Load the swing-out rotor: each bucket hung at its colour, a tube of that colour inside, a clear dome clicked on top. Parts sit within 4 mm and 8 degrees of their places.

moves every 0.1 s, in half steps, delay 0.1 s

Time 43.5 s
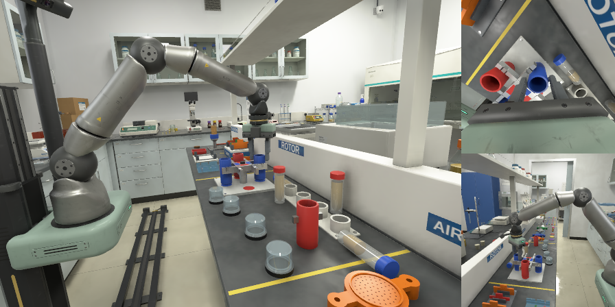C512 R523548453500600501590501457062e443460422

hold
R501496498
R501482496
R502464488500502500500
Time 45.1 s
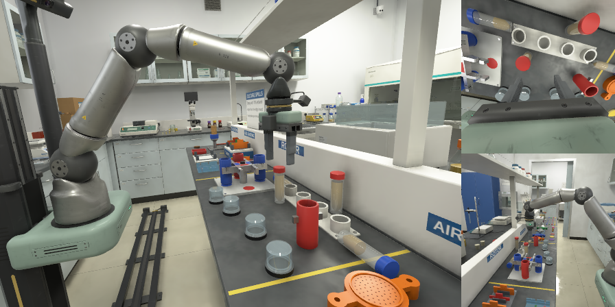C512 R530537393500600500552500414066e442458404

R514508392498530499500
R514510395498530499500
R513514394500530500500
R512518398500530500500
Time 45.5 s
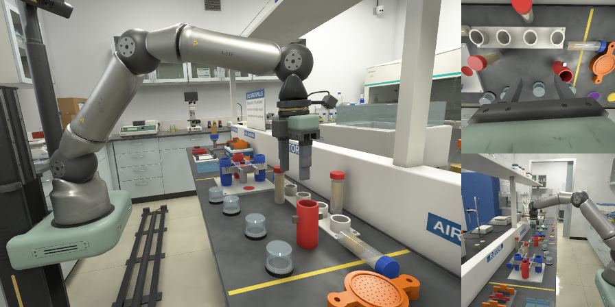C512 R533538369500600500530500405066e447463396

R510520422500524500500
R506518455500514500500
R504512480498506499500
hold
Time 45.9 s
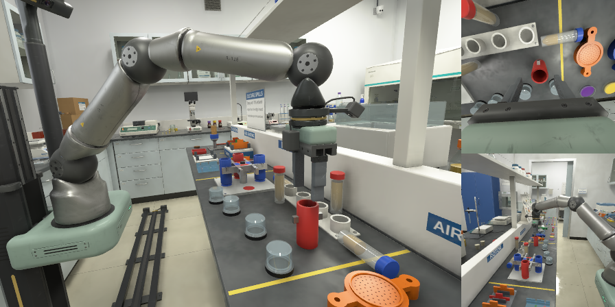C512 R535543355500600501515501401066e452470388

hold
hold
R497522500
R497542500
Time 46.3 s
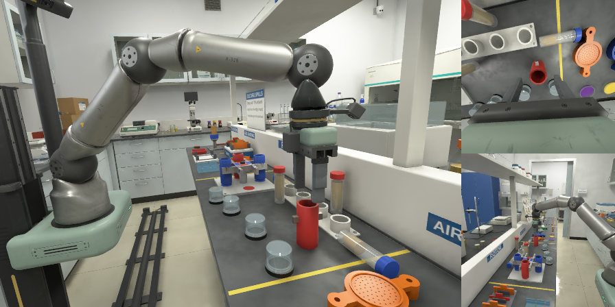C512 R535543354501600500515500401066e452470388

R499542502
R499530502
R500516500
hold
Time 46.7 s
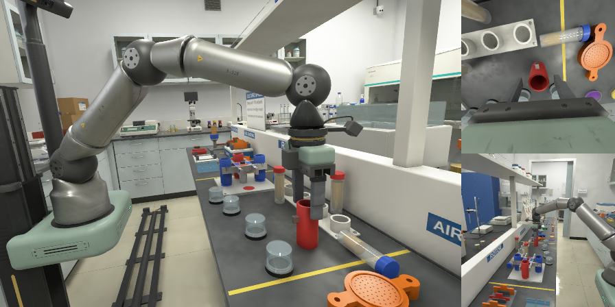C512 R534551355501600500515500401066e452471388

hold
hold
R500500500500500500469
hold
hold
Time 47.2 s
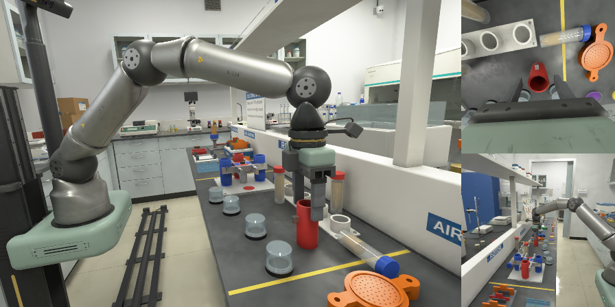C512 R534552355501600500515500401051e453472388

hold
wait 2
R500490500500500500504
R500472500
R499444504
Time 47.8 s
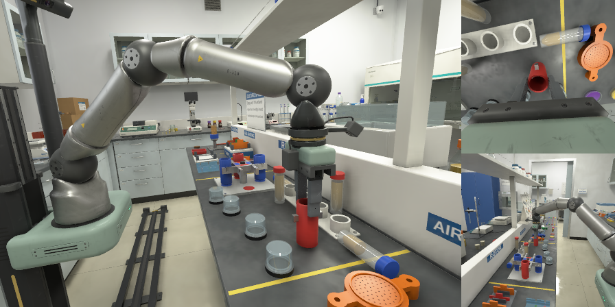C512 R534550355500600500515500401041e453472388

R497418510
R490412531
R480430562500498500500
R476450586
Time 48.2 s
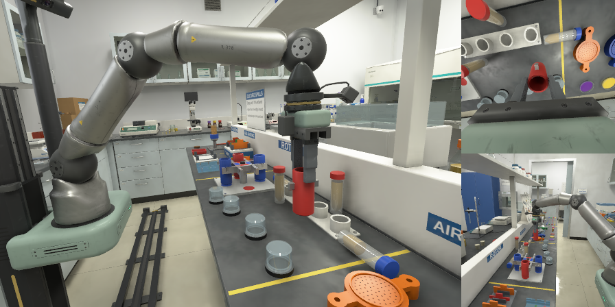C512 R533534360501600500515500401041e449467390

R474462595
R472472596
R471476595500498500500
R471478598
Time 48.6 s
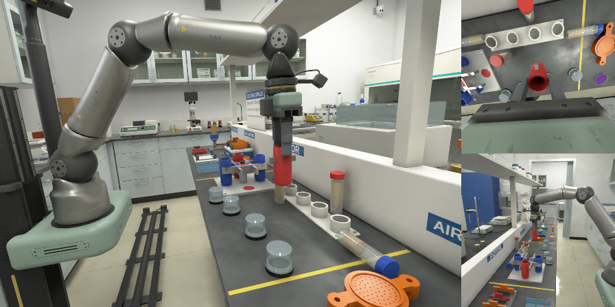C512 R527526381501600500516500401041e440457400

R471478598502498501500
R471478598
R471478598
R473484599500498500500
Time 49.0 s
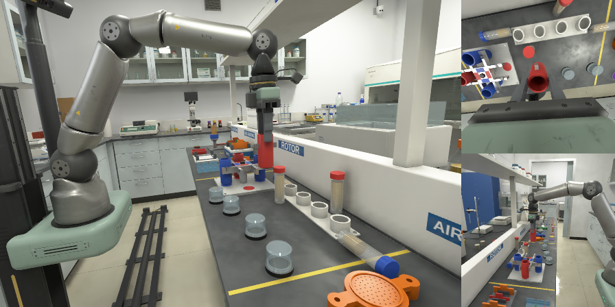C512 R520521403501600500517500402041e431451408

R473492599
R472508596
R472526594500498500500
R477536575
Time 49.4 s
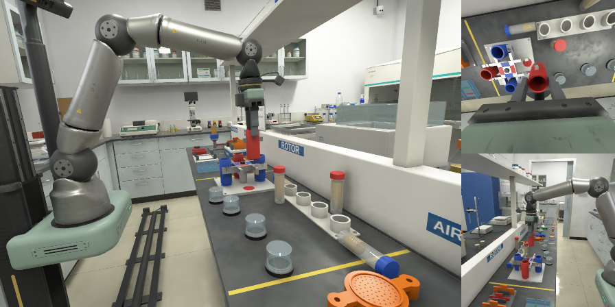C512 R514521424501600500518500402041e425447415

R486534545
R493524521
R498512509
hold
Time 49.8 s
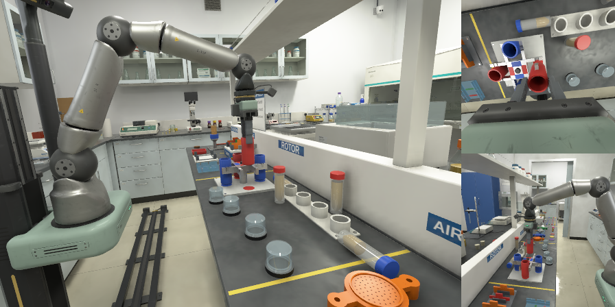C512 R511528434501600500519500402041e424447418

hold
R501510498500498500507
R501524498
R500540500
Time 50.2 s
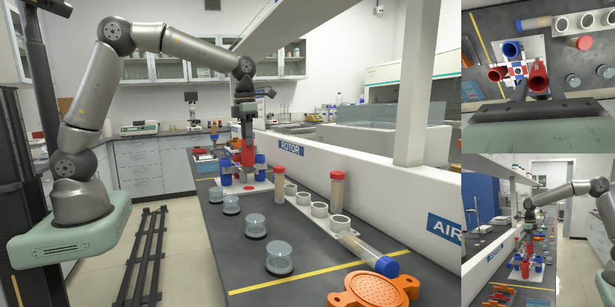C512 R511530434501600500520500402042e425447418

R498550499
R500554500
R500552500
R500540500
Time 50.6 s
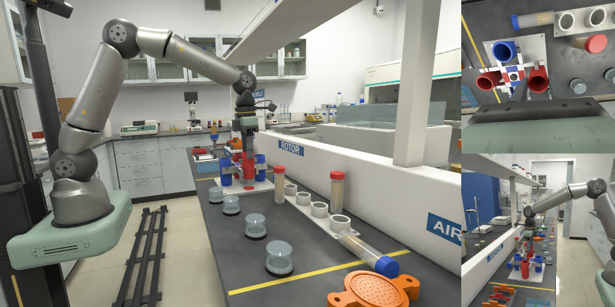C512 R511541433500600500520500402042e427449418

R500526500
R500516500
R500512500
hold
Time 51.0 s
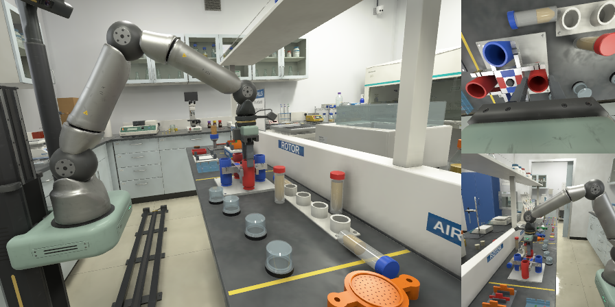C512 R511547434501600500520500402042e430450419

hold
R500502500500500500516
hold
hold
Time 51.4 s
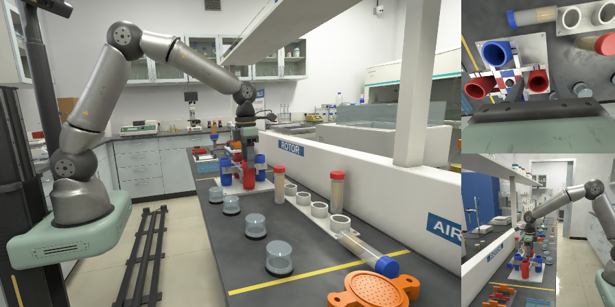C512 R511548433501600500520500402058e430450419

hold
R500496500
R501482498
R507462495
R521440481501500496500
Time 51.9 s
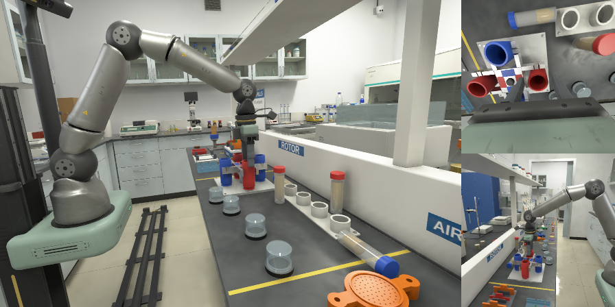C512 R511545433501600500520500402058e429450419

R539428465502500491500
R558440449502498488500
R571466436503498487500
R577488432504498485500
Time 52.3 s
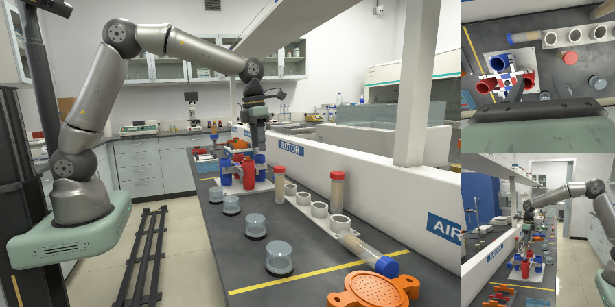C512 R521532424508600501521500402058e429450416

R580498428504498485500
R581506430503498484500
R580508428503500484500
R579508430501500486500
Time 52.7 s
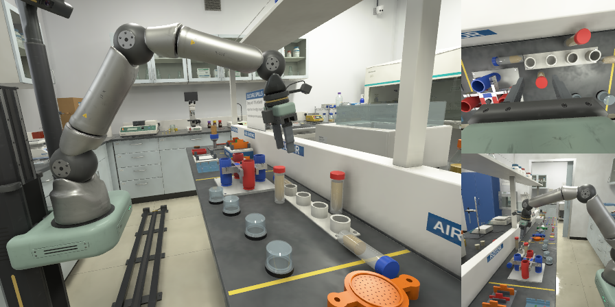C512 R539531409519598504522500402058e438455410

R580510431501498486500
R580512431503498484500
R576516433504500485500
R556520451502500488500
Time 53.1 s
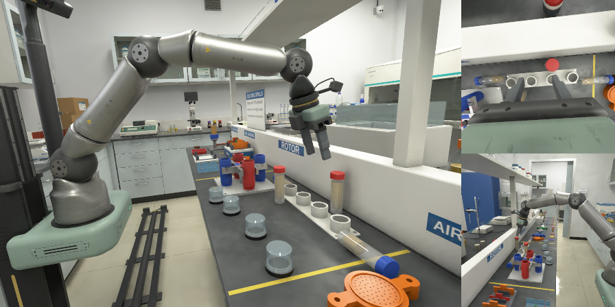C512 R557534393529595507523500403058e450465402

R534520471502498491500
R515510489
R504504495
hold
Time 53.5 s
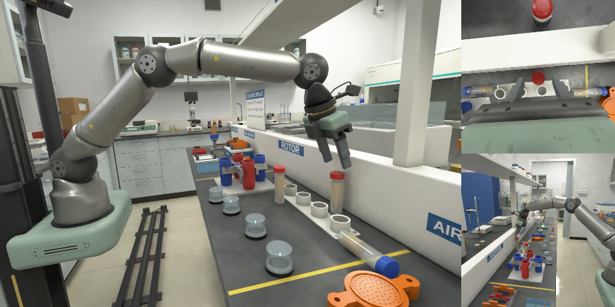C512 R564537387533594508524500403058e455472397

hold
R503526503
R506548502
R506546502
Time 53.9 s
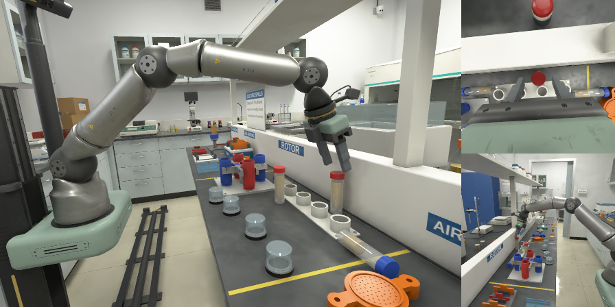C512 R564541387533594508524500403058e456472397

R504530501
R502516501
hold
R500498500
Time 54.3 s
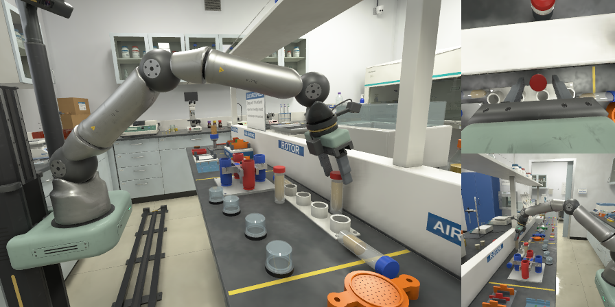C512 R565547388533594508524500403058e457475397

hold
R500500500500500500469
hold
hold
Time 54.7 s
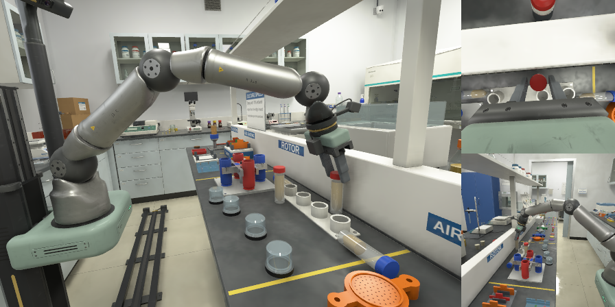C512 R565547388534594508524500403033e457475397

hold
R500496500
R500482500
R500460500
R497428503
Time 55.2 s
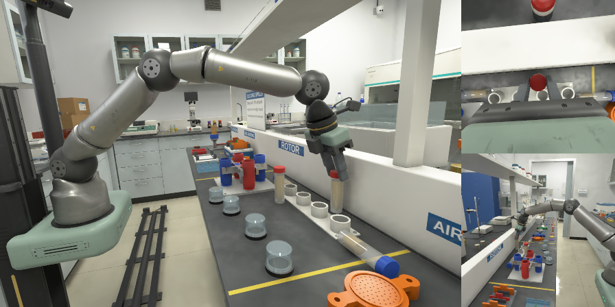C512 R565545388534594508524500403033e457474397

R492406509
R476406529
R461420551
R448444569
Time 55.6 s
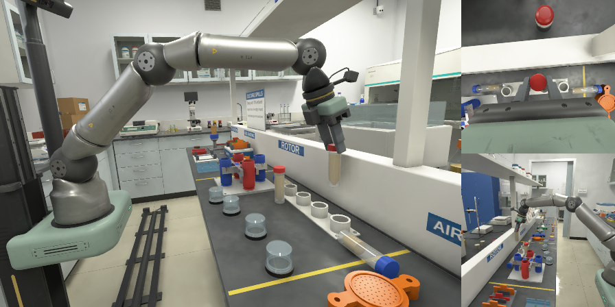C512 R562527391534594508524500403033e453469399

R439466580
R436480584
R433488585
R433492585
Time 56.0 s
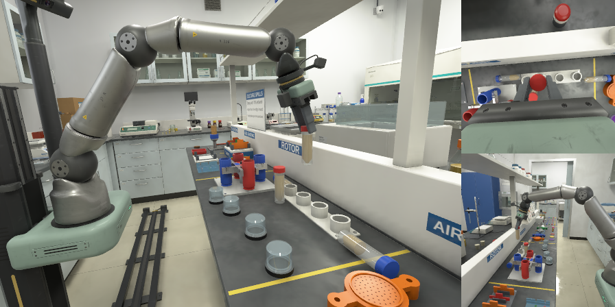C512 R549518407534594508523500403033e439456407

R434494586
R434494586
R433494585
R433492585
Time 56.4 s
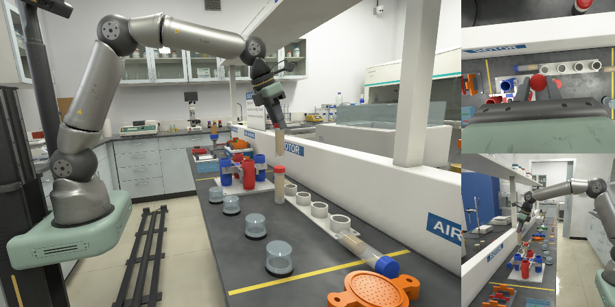C512 R535516427534594508523500403033e425448414

R434492586
R434494586
R434496586
R434500586
